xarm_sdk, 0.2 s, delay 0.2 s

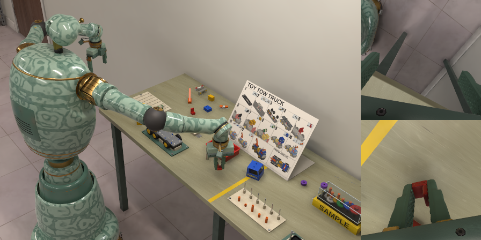R 340 -706 55, 0 -1 -100, -74 67 -1, 19. L 479 243 151, 0 0 -100, 98 19 0, 110. Base. Camera -928 -1592 1410, 61 54 -58, 66 -75 0
right.set_servo_cartesian([339.5, -706.4, 55.2, -179.5, -0.6, -132.3])
right.set_gripper_position(148)
left.set_servo_cartesian([479.3, 243.1, 151.4, -179.9, -0.2, 101.0])
left.set_gripper_position(850)
base.move(0.0, 0.0, 0.0)

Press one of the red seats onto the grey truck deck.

right.set_servo_cartesian([347.2, -626.7, 101.1, -179.8, -0.2, -148.2])
right.set_gripper_position(1)
left.set_servo_cartesian([479.2, 243.5, 151.3, -179.9, -0.2, 101.0])
base.move(-0.1, 0.2, 0.0)
